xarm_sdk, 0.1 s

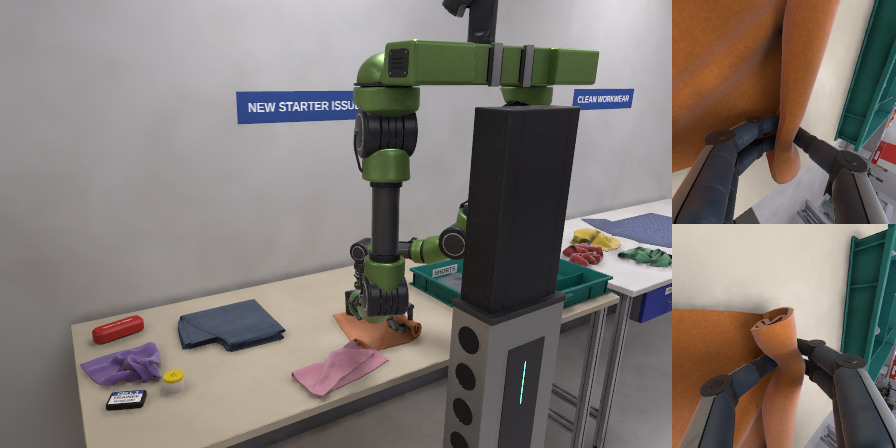R 506 -112 49, 0 -65 -76, 0 -76 65, 10, tips 0 -12 143, 12 15 147, -12 16 146. L 335 -80 49, 0 -66 -76, 0 -76 66, 7, tips 0 13 144, 12 -11 145, -12 -10 145. Base. Camera -797 876 815, 82 -50 -28, -51 -86 0
right.set_servo_cartesian([506.0, -111.6, 48.6, 139.1, 0.1, -0.2])
right.set_gripper_position(69)
right.move_thumb(0.0, -12.1, 143.2)
right.move_index(11.5, 15.0, 146.5)
right.move_middle(-11.5, 15.6, 146.3)
left.set_servo_cartesian([334.5, -80.2, 49.3, 139.0, -0.1, -0.2])
left.set_gripper_position(44)
left.move_thumb(0.0, 13.1, 144.4)
left.move_index(11.5, -10.7, 145.0)
left.move_middle(-11.5, -10.3, 144.6)
base.move(0.0, 0.0, 0.0)

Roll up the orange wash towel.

right.set_servo_cartesian([505.7, -119.8, 36.9, 139.0, 0.0, -0.2])
right.set_gripper_position(0)
right.move_thumb(0.0, -6.3, 141.3)
right.move_index(11.5, 8.2, 143.9)
right.move_middle(-11.5, 8.3, 143.7)
left.set_servo_cartesian([333.8, -87.1, 36.8, 139.0, -0.1, -0.2])
left.set_gripper_position(0)
left.move_thumb(0.0, 4.7, 141.0)
left.move_index(11.5, -5.8, 143.4)
left.move_middle(-11.5, -6.7, 144.1)
